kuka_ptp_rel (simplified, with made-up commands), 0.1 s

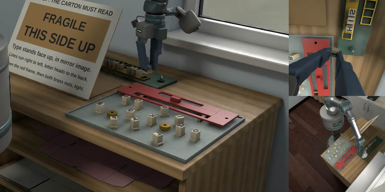R joints -2 59 81 -1 39 90, 672 23 81, 0 -1 -100, 100 5 0, 19. Torso joints 349. Base. Camera -241 -1151 576, 56 74 -37, 81 -58 6

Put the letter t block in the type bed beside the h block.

PTP_REL {A1 -1.17, A2 1.32, A3 -2.45, A4 0.06, A5 1.24, A6 -1.31}
GRIP(14.1)
